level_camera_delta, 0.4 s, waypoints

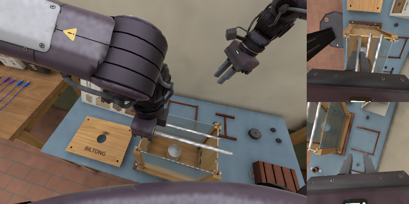R 251 371 383, -35 94 -3, -7 0 100, 26. L -11 377 170, 0 100 0, 28 0 96, 9. Base. Head -4 54. Camera 744, 0 81 58, 100 0 0

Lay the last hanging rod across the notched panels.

R499500500500500500500 L500536501500500500491 B500500500
